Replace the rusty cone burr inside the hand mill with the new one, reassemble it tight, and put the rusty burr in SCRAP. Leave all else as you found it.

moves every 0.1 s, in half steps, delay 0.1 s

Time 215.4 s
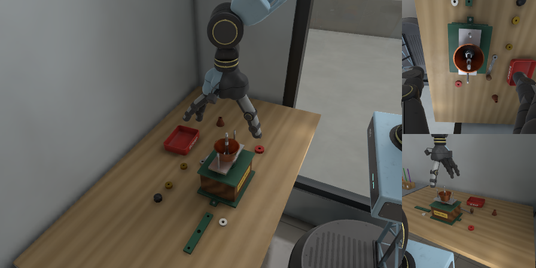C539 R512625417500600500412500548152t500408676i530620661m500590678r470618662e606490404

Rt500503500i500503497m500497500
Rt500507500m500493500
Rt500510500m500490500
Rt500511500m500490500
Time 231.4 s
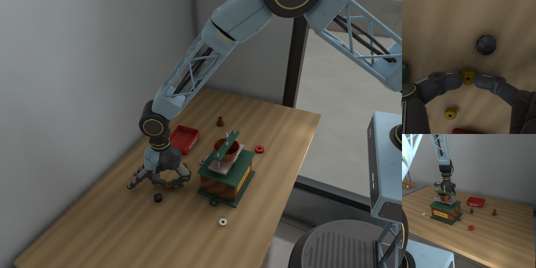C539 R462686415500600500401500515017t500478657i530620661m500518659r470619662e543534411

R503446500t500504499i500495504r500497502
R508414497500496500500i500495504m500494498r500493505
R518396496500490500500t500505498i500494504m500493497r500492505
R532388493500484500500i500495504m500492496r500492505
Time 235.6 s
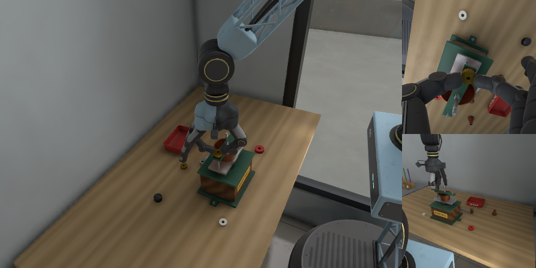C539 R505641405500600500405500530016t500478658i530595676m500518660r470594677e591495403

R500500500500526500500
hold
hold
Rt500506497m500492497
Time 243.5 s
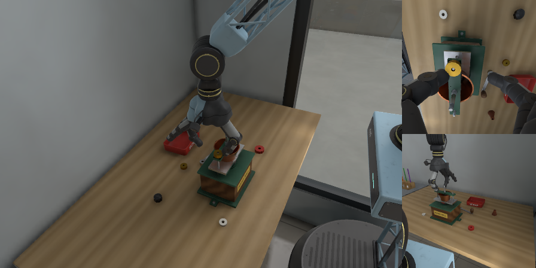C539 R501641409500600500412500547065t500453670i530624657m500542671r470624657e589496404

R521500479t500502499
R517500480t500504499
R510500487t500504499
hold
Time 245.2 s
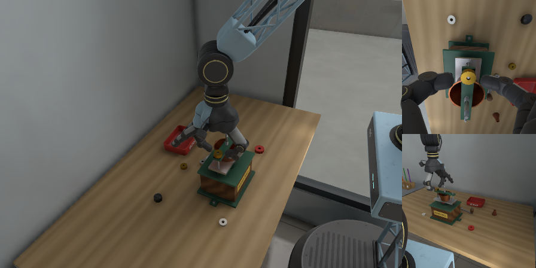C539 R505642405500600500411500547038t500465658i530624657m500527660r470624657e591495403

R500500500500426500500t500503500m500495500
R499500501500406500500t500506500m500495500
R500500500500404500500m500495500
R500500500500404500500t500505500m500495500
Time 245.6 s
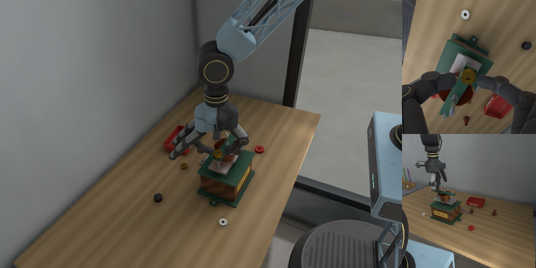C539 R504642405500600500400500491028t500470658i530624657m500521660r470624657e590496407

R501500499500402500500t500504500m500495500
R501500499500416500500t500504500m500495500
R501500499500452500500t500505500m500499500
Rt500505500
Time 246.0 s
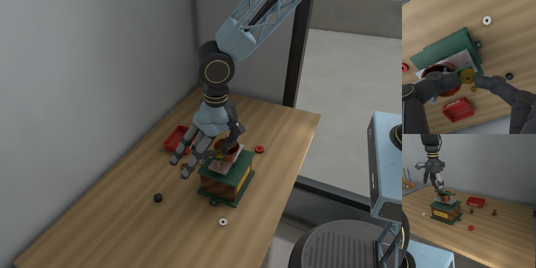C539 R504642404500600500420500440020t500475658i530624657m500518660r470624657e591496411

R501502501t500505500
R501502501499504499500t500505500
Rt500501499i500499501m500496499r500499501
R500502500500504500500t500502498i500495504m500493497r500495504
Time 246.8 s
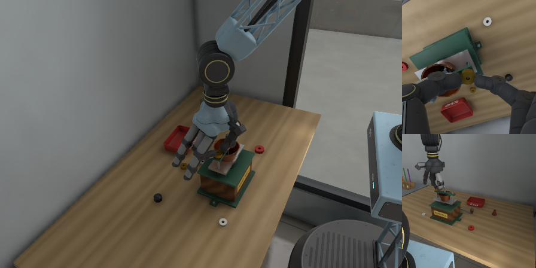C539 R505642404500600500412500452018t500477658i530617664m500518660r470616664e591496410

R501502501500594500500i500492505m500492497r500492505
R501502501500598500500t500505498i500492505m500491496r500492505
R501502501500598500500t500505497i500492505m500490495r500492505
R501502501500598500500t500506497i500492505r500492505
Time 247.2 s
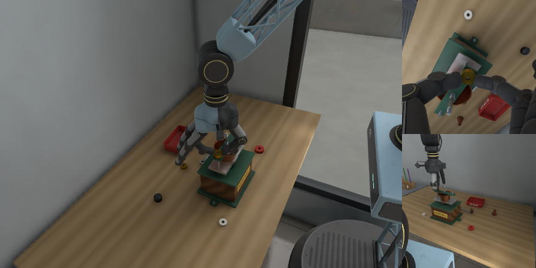C539 R504642405500600500401500516018t500477658i530607670m500518660r470607670e590495405

R501500501500598500500i500492505m500489495r500492505
R501500501500598500500i500492504r500492504
R501500501500598500500
R501500501500598500500
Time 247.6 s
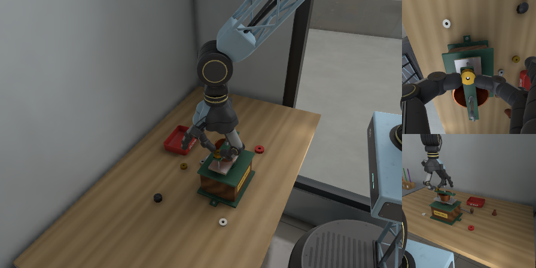C539 R505642405500600500433500575018t500477658i530598675m500518660r470597675e590495400

R503500500500596500500i500497501r500497501
R503500500500594500500
R503500500500566500500
R503500500500530500500
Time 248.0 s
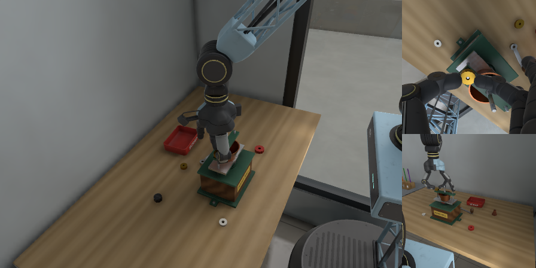C539 R505642405500600500488500599018t500477658i530595676m500518660r470595676e590495396

hold
hold
R500500500500500500500
hold
hold
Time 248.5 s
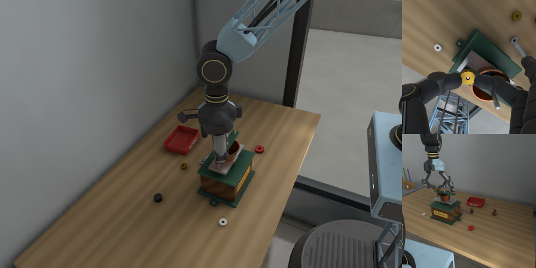C539 R505642405500600500492500600018t500477658i530595676m500518660r470595676e590495396

hold
R500500500500498500500t500504498m500493497
Rt500501499m500498499
Rt500499500m500501500
hold
Rt500498500m500502500
R501496501500498500500
R500476503t500496500i500504498m500504500r500504498
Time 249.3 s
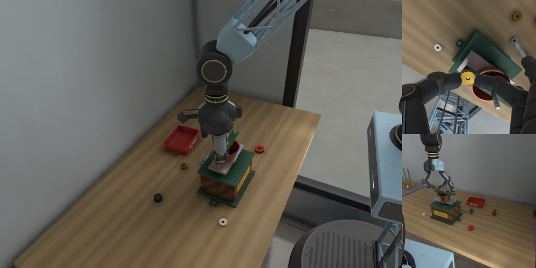C539 R505642405500600500491500600020t500476658i530595676m500519660r470595676e590495396

R496454504500494500500t500498500i500515492m500504500r500515492
R486452514500482500500t500499500i500517491r500517491
R476470524500470500500i500520488r500520487
R468494533500464500500t500501500i500516489r500516489
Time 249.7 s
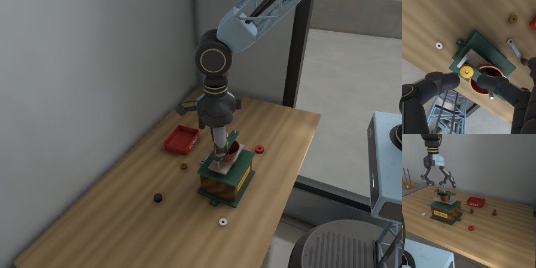C539 R503634407500600500482500598026t500473658i530609668m500523660r470609669e593494398

R468512533500462500500i500511491r500511491
R468522533500462500500i500506495r500507495
R468526533500462500500i500503497
R468526533500462500500i500502498r500502498
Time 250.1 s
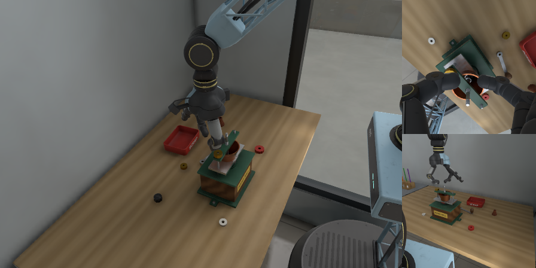C539 R497637414500600500457500590026t500474658i530624658m500523660r470623658e586497401

R469526531500462500500
R468526533500462500500i500504496
R468526533501462501500i500505496r500501499
R468526533501462501500
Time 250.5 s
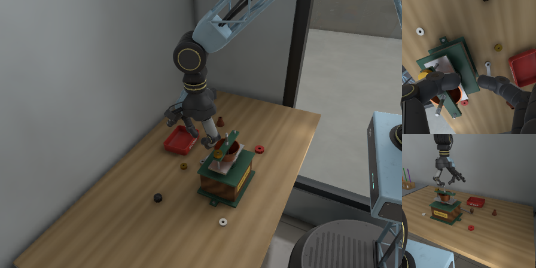C539 R490642420501600500434501575026t500474658i530621660m500523660r470624657e579502406

R469526531500462500500
R468528533500462500500i500501499
R469532531499462501500
R469536531499462501500
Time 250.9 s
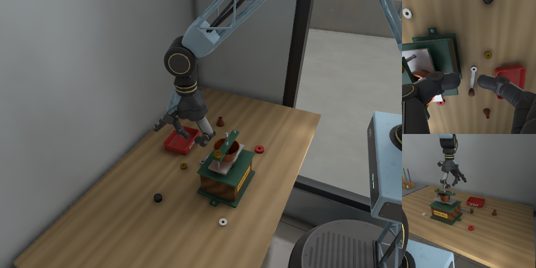C539 R483648427501600500415501552026t500474658i530625657m500523660r470624657e571507412

R468542533500464500500
R468554533501462501500
R469568531500464503500
R475584529500468503500
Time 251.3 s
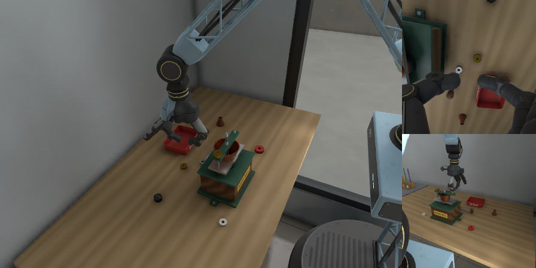C539 R477657433501600500405501531026t500474658i530625657m500523660r470624657e563515419

R478594523500474500500
R486584511500484500500
R494562506501492501500
R500532503500498503500
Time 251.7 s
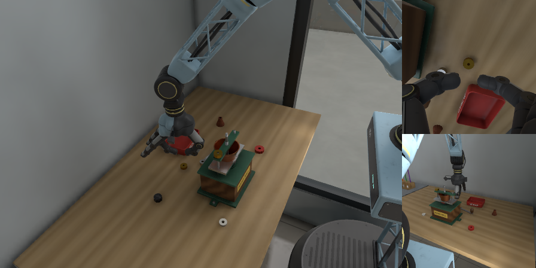C539 R473674437501600500401501515026t500474658i530625657m500523660r470624657e554524424

hold
R500500500
hold
hold
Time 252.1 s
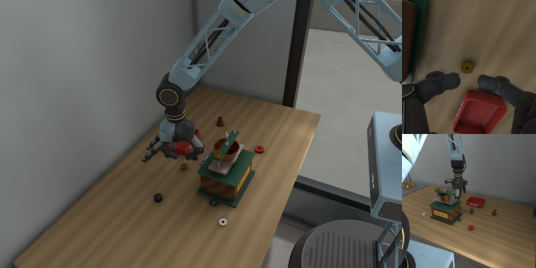C539 R473677437500600500401500515026t500474658i530625657m500523660r470624657e553525425

hold
R501514501
R503528500
R503536500
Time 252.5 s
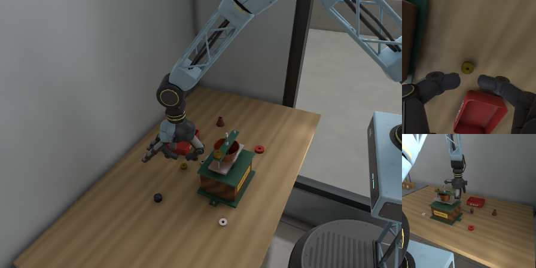C539 R474680437500600500401500515026t500474658i530625657m500523660r470624657e552526425

R501534499
R503530500
R501524501
R500512500
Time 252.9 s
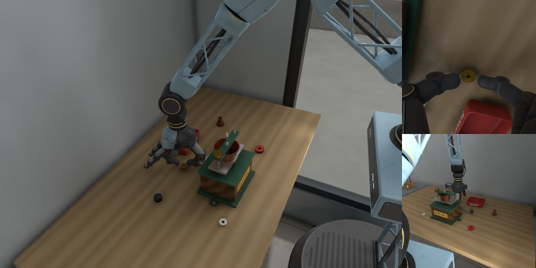C539 R474686437500600500401500515026t500474658i530625657m500523660r470624657e549530425

hold
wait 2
R501500501t500502500m500498500
Rt500505500m500495500
Rm500495500
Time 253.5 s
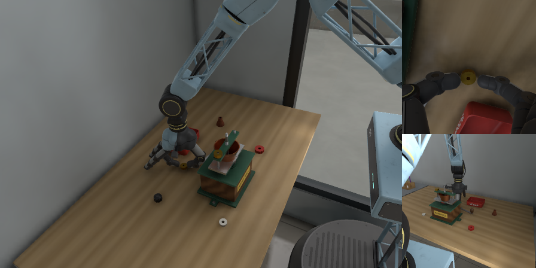C539 R474686437500600500401500515024t500475658i530625657m500523660r470624657e549530425

R500500500t500504500m500495500
Rt500503500m500495500
Rt500499499i500499501m500498499r500500501
Rt500501498i500496503m500495497r500497503
Ri500494505r500493506
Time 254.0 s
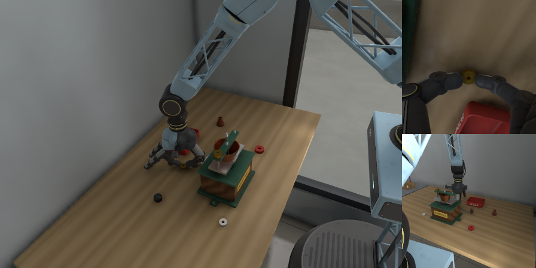C539 R474686437500600500401500515017t500478658i530625657m500519661r470625657e549530425

R500496500t500503499i500493506m500495498r500493506
R500476500i500492506r500492506
R503450500t500504499i500492506r500492506
R510420498500496500500t500504498i500493505m500494498r500492506
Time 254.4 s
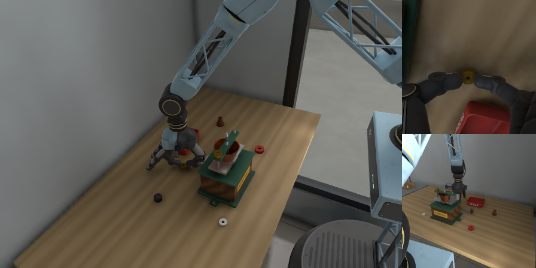C539 R474684437500600500401500515017t500478658i530616664m500518660r470616664e551527425

R520402497500492500500t500505498i500492505m500493497r500492505
R534398494500486500500i500492505m500492496r500492505
R549402492500480500500t500506497i500492505r500492505
R562410491501474499500i500492505r500492505
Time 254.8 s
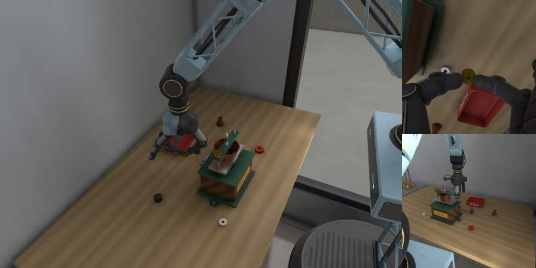C539 R479665436500600500400500508016t500478658i530607670m500518660r470606670e564514423

R573418491501472499500i500492504r500493504
R583428486500468497500
R589434486499466499500
R589436486499464499500i500497501r500498501
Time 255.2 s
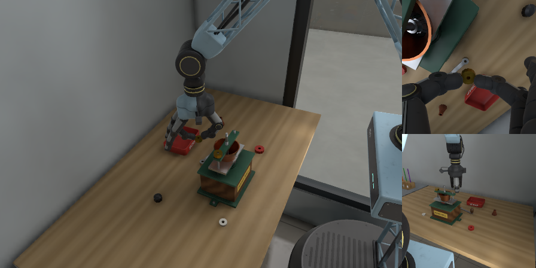C539 R494649434500600500401500487016t500478658i530598675m500518660r470599675e582501421

R589438486500464497500
R589440486500464497500
R583450486500466497500
R562482491499476499500
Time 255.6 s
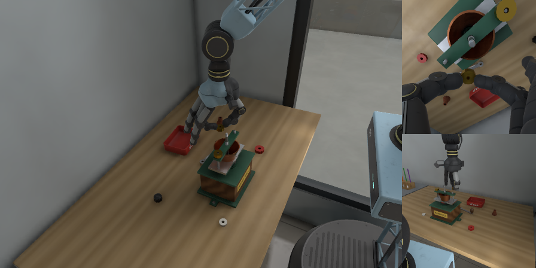C539 R512637431499600500407499463016t500478658i530595676m500518660r470598675e602492417

R537516494499486499500
R514524500500494497500
R506510500500498497500
hold
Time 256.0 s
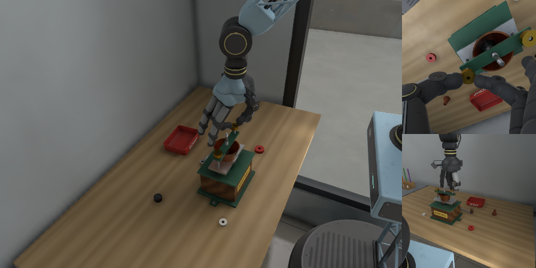C539 R519638430500600500411500454016t500478658i530595676m500518660r470598675e604491416

hold
hold
R499502501
hold
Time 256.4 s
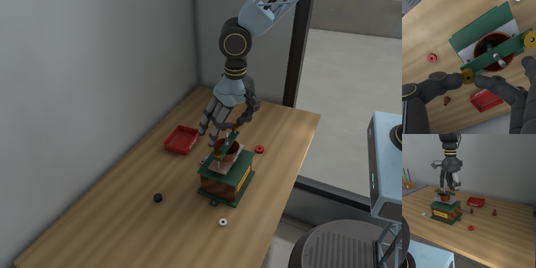C539 R519638430500600500411500454016t500478658i530595676m500518660r470598675e604491417

R499506504
R500508503
R501512501
R500512500
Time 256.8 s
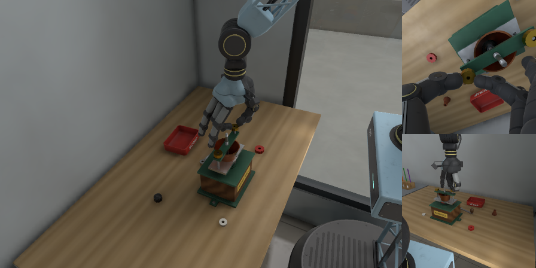C539 R518639430500600500411500454016t500478658i530595676m500518660r470598675e602492417

R500512500
R500510500
R500506500
hold
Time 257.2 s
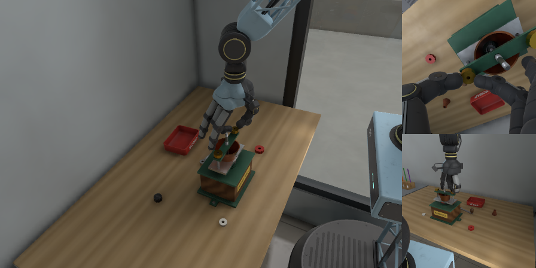C539 R519641430500600500411500454016t500478658i530595676m500518660r470598675e601492418

hold
R500502500500536500500m500491496r500499500
R500502500500572500500t500507497i500499501m500490496
R500502500500592500500r500499500
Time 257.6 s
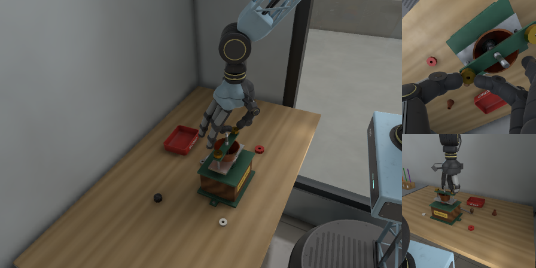C539 R519641430500600500403500476016t500478658i530595676m500518660r470597676e601492416

R500502500500594500500r500498501
R500502500500594500500
R500502500500588500500
R500502500500558500500
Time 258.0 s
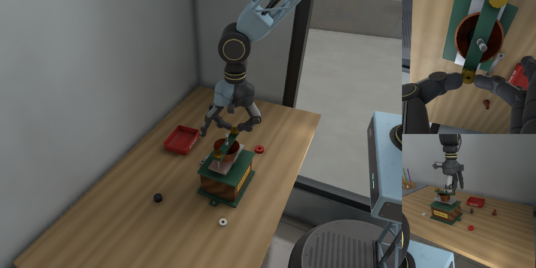C539 R519641430500600500408500538016t500478658i530594677m500518660r470595676e600492413

hold
hold
hold
R500500500
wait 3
R500502500t500504498m500494497
R499502499t500501500m500499500
Rt500499500m500501500
hold
Rt500498500m500502500
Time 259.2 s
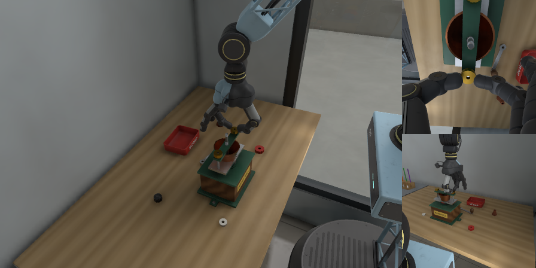C539 R519641430501600500412500547017t500478658i530594677m500518660r470595677e600492412

R500502500500502500500t500498500m500502500
Rt500495500m500505500
R500500500t500493500i500514493m500508500r500514493
R500498500t500491500i500517491m500510500r500519490
R500496500t500489501i500517490m500511500r500517490
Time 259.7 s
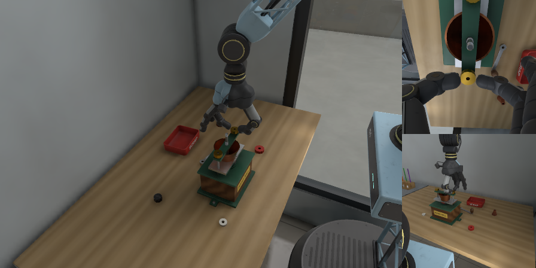C539 R519642430501600500412500548029t500472658i530602674m500524660r470602673e600492412

Rt500489505i500513491m500511504r500512491
Rt500488510i500512491m500512509r500509493
R500498500t500492509i500511491m500509510r500510491
Rm500505506
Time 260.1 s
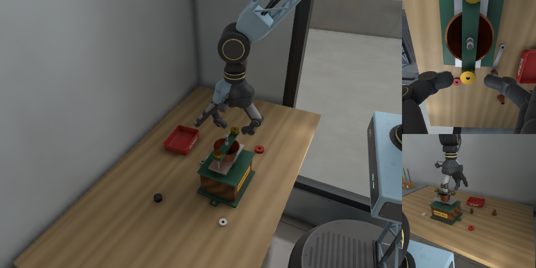C539 R519641430500600500412500548056t500459665i530619662m500539667r470618663e600492412

Rr500505496
R499498504i500503497r500503498
R489498523
R479498536
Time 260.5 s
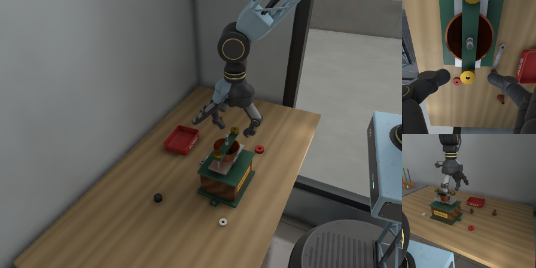C539 R518641431500600500412500548062t500456670i530622659m500542671r470625657e600492413

R473502519t500500499i500504497
R473500488
R473500471i500502498
R469500475t500503499
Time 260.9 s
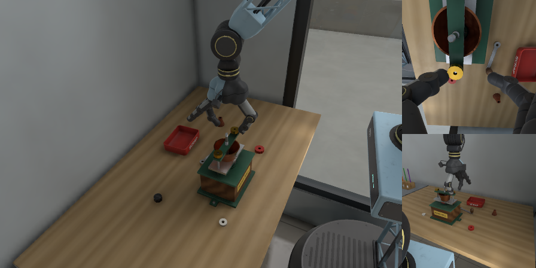C539 R514641432501600500412501548065t500454669i530625657m500542671r470625657e596494414

R463500489
R462500502t500505499
R466500520t500506499
R476502533
